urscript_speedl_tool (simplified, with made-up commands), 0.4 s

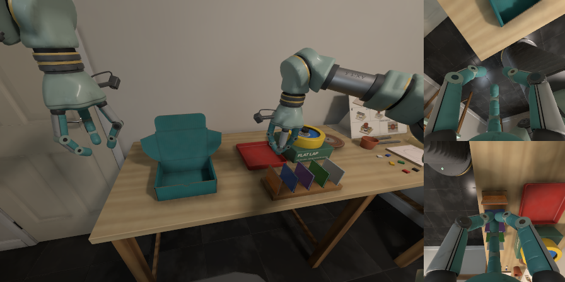R 218 288 421, 0 100 0, 36 0 93, 3, tips 0 -10 146, 7 6 147, -8 5 146. L -256 187 295, 0 100 0, 98 0 18, 35, tips 0 26 147, 22 -12 146, -22 -13 147. Camera 482, 0 52 85, 100 0 0

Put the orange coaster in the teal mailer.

right: speedl(in_tool([-0.003, 0.000, 0.145, 0.00, 0.00, 0.02]), a=5)
right: rq_move(188)
right: set_thumb([0.000, -0.024, 0.001])
right: set_index([0.026, 0.013, -0.002])
right: set_middle([-0.022, 0.012, 0.001])
left: speedl(in_tool([0.000, 0.000, 0.000, 0.00, 0.00, 0.00]), a=5)
left: rq_move(192)
left: set_thumb([0.000, 0.000, 0.000])
left: set_index([0.000, 0.000, 0.000])
left: set_middle([0.000, 0.000, 0.000])
